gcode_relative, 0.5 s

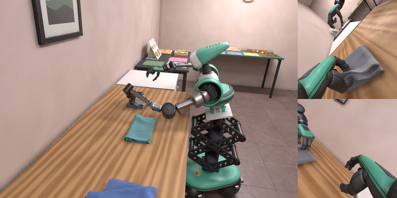R 573 -199 954, 51 17 -85, 80 26 53, 50, tips 15 14 124, 23 79 125, 7 79 125, -10 40 66, -22 39 60. L 657 111 833, 14 -21 -97, 0 98 -21, 23, tips 15 -29 124, 24 -67 125, 7 -67 125, -10 -41 62, -22 -40 55. Base. Camera 215 1651 1540, 18 -90 -39, -98 -21 3

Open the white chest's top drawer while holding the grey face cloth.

T1 G91 G1 X0.0 Y0.0 Z0.0 A0.0 B0.0 C0.0 S50.1
T2 G91 G1 X-0.9 Y6.6 Z0.0 A-0.8 B1.2 C-0.3 S46.7
T2 M100 (thumb) 0.0 3.4 0.0
T2 M100 (index) 0.0 -3.5 0.1
T2 M100 (middle) 0.0 -2.9 0.0
T2 M100 (ring) 0.1 0.0 2.0
T2 M100 (little) 0.1 0.5 3.6
